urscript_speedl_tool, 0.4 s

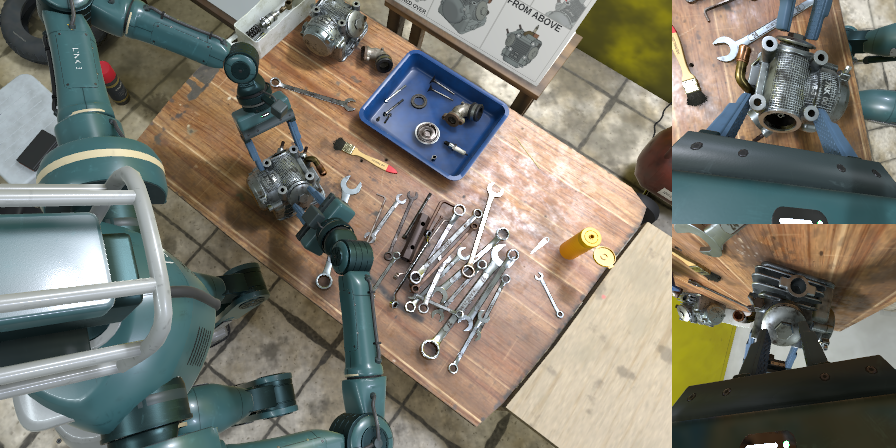R -47 1004 383, -43 55 72, -63 40 -67, 37. L -105 997 484, 28 82 -50, -87 -1 -50, 82. Base. Camera 1098, 1 95 31, 100 -2 0

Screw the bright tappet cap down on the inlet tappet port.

speedl(in_tool([-0.001, 0.000, 0.006, -0.01, 0.01, -2.13]), a=5) # right
rq_move(170) # right
speedl(in_tool([0.000, 0.000, 0.000, 0.00, 0.00, 0.00]), a=5) # left
rq_move(93) # left
set_base([0.000, 0.000, 0.000])
